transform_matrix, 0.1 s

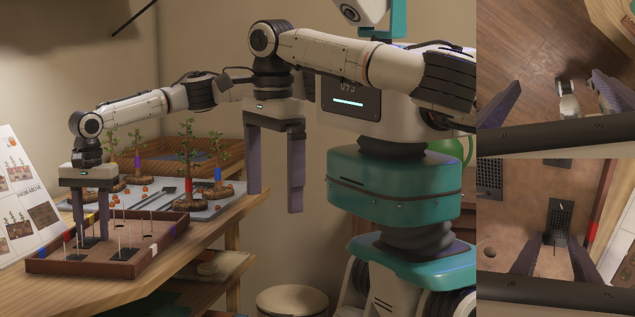R 549 -444 24, -1 0 -100, 78 -63 0, 47. L 408 165 231, 0 0 -100, 0 -100 0, 128. Base. Camera 1029 1283 559, -44 -88 -20, -89 45 -2
right matrix: 0.630 0.776 -0.006 0.549 0.776 -0.630 -0.005 -0.444 -0.008 -0.002 -1.000 0.024; gripper: 0.047
left matrix: 1.000 0.001 0.001 0.408 0.001 -1.000 0.000 0.165 0.001 0.000 -1.000 0.231; gripper: 0.128
base: 0.000 0.000 0.000

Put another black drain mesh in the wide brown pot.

right matrix: 0.631 0.776 -0.006 0.549 0.776 -0.631 -0.005 -0.444 -0.008 -0.002 -1.000 0.036
